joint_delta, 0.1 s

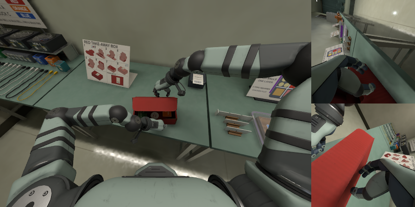R joints 134 20 47 102 24 -26 -80, 493 -37 1005, 11 -16 -98, 17 98 -14, 35, tips 12 15 104, 20 62 104, 5 64 105, -8 34 56. L joints 73 37 96 133 50 31 -120, 372 -12 877, 48 -7 -88, 13 99 -1, 35, tips 13 -16 104, 20 -63 105, 5 -63 105, -8 -34 56. Torso joints 708. Base. Head 0 54. Camera 127 1 1432, 59 0 -81, 0 -100 0

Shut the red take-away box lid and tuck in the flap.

R496501498511499514502501t500500500i501501500r500500500 L544489511506556427631501t500500500i500500500m500500500r500500500 B500500500
